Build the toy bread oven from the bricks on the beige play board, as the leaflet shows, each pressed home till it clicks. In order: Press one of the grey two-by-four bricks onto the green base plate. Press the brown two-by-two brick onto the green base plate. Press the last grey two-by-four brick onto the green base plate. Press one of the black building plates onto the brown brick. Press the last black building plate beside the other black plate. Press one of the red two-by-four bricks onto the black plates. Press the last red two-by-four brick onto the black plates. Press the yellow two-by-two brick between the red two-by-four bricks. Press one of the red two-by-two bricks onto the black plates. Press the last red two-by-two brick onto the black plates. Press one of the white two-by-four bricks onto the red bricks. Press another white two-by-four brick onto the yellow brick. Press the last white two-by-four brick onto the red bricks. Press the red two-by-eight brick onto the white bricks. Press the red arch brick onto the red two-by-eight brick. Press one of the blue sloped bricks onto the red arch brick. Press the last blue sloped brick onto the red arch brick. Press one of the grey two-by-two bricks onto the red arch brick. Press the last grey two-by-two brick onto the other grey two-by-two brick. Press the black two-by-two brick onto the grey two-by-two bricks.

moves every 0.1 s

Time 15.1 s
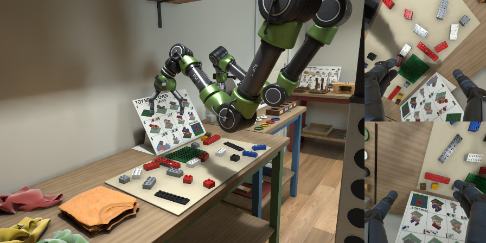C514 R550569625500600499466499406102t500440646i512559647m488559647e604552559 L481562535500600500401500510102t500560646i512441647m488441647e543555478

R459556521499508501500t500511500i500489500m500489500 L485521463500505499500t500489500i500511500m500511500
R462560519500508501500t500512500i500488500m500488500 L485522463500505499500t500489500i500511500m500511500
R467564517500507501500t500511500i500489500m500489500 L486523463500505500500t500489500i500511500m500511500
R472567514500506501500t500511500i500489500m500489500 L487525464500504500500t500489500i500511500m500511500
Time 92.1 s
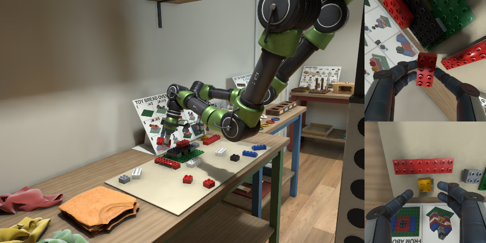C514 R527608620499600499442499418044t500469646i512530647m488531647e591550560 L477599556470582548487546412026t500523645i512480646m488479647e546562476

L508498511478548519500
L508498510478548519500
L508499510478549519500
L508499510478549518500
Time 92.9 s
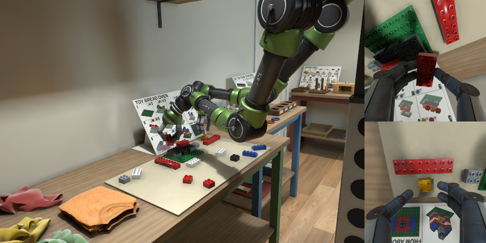C514 R527608620499600499442498418044t500469646i512530647m488531647e591550560 L482599563483594530404490475026t500523645i512480646m488479647e552563476

L506501511479552506500
L506502511479552503500
L506503510479552499500
L505507510480549495500
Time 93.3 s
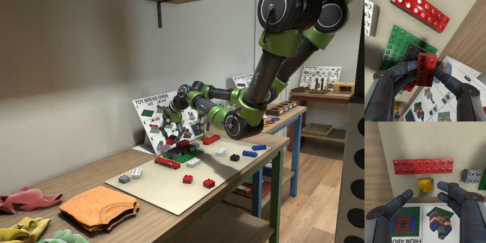C514 R527608620499600499442498418044t500469646i512530647m488531647e591550560 L484601566494599513407489536026t500523645i512480646m488479647e549561479

L503513510481544491500
L502518507485533491500
L501519504491519494500
L502515500
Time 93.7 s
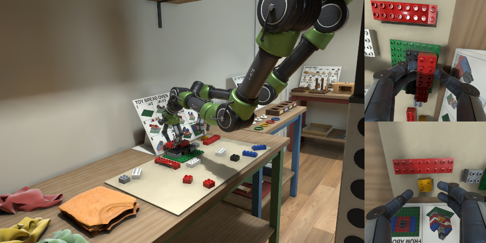C514 R527608620499600499442498418044t500469646i512530647m488531647e591550560 L485607569504600497426505567026t500523645i512480646m488479647e544556486

L502508499499503499500
hold
hold
hold
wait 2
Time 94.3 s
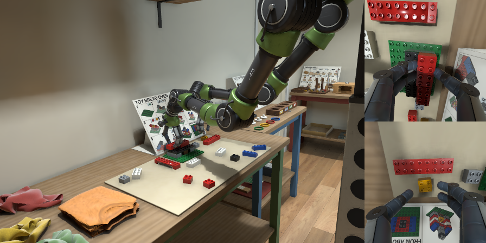C514 R527608620499600499442498418044t500469646i512530647m488531647e591550560 L485608569504600496427506568026t500523645i512480646m488479647e543556486

Ri500499500m500499500 L501501500501499501500
L502501501501498501500
L503502501
hold
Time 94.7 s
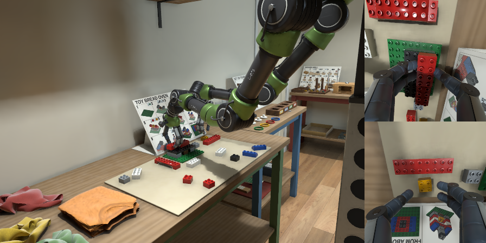C514 R527608620499600499442498418044t500469646i512530647m488530647e591550560 L486609569503600497426505567026t500523645i512480646m488479647e544556486

L502501500
L501501500
hold
L501502499
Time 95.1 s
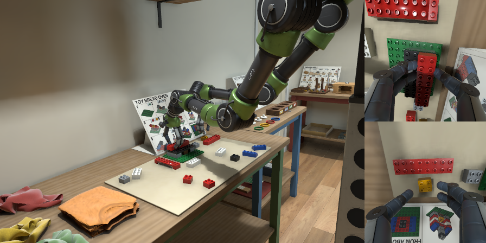C514 R527608620499600499442498418044t500469646i512530647m488530647e591550560 L486609569503600497425505567026t500523645i512480646m488479647e544556486

L501502499
L501502499
L501502499
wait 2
L501501499t500489497i500510497m500510497
L501500499t500496499i500504499m500504499
Lt500501500i500499500m500499500
L501498499t500502500i500498500m500498500
